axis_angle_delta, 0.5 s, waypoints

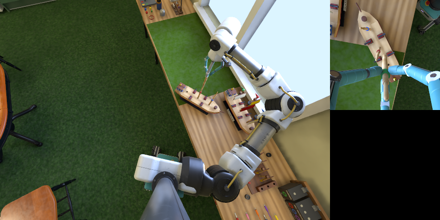R 587 -136 458, -1 0 -100, -19 98 0, 12, tips 0 -11 201, 11 7 201, -11 7 201. Base. Camera 34 3 1194, 35 8 -93, 21 -98 0

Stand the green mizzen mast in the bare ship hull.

position: 6.0 8.1 -5.2; rotation: 0.04 -0.16 0.99 4.2; gripper: 0.0; thumb: 0.0 0.9 -0.3; index: -0.8 -0.6 -0.3; middle: 0.8 -0.6 -0.3
base: 0.0 0.0 0.0
